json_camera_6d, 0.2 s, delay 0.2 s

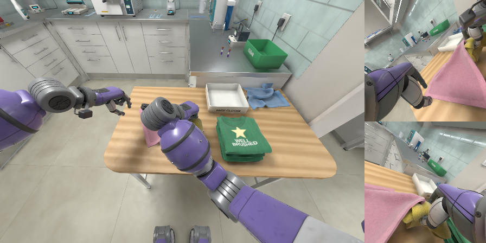R 25 -7 517, 15 48 86, 65 -71 28, 7, tips 15 32 123, 16 63 125, 7 45 63, -10 43 56. L -237 -51 508, 11 47 88, -49 79 -36, 13, tips 15 -27 124, 16 -67 126, 6 -43 74, -10 -40 66. Base. Head 0 52. Camera 1309, 0 -62 -78
{"right": {"position": [0.025, -0.007, 0.517], "rotation": [-0.744, -0.519, 0.421, 0.650, -0.707, 0.278], "gripper": 0.007, "thumb": [0.015, 0.032, 0.123], "index": [0.016, 0.063, 0.125], "middle": [0.007, 0.045, 0.063], "ring": [-0.010, 0.043, 0.056]}, "left": {"position": [-0.237, -0.051, 0.508], "rotation": [0.865, 0.391, -0.315, -0.491, 0.792, -0.364], "gripper": 0.013, "thumb": [0.015, -0.027, 0.124], "index": [0.016, -0.067, 0.126], "middle": [0.006, -0.043, 0.074], "ring": [-0.010, -0.040, 0.066]}, "base": [0.000, 0.000, 0.000], "head": [-0.002, 0.902]}

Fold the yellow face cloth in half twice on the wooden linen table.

{"right": {"position": [0.031, -0.038, 0.516], "rotation": [-0.764, -0.506, 0.401, 0.623, -0.742, 0.250], "gripper": 0.000, "thumb": [0.016, 0.041, 0.121], "index": [0.017, 0.055, 0.122], "middle": [0.007, 0.045, 0.063], "ring": [-0.010, 0.042, 0.056]}, "left": {"position": [-0.237, -0.051, 0.508], "rotation": [0.865, 0.391, -0.315, -0.491, 0.792, -0.364], "gripper": 0.013, "thumb": [0.015, -0.027, 0.124], "index": [0.015, -0.066, 0.126], "middle": [0.006, -0.044, 0.074], "ring": [-0.010, -0.040, 0.066]}, "base": [0.000, 0.000, 0.000], "head": [-0.001, 0.902]}
